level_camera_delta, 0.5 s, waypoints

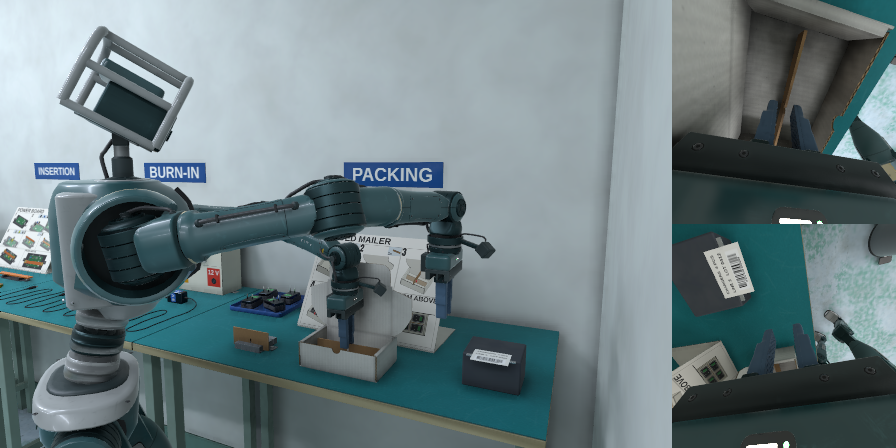R 215 303 932, 0 100 0, -45 0 -89, 24. L 24 438 1108, 2 100 -2, -44 -1 -90, 19. Base. Camera 493, 0 14 99, 100 1 0

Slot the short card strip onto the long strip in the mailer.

R499500500499498500500 L420460530500501501506 B500500500
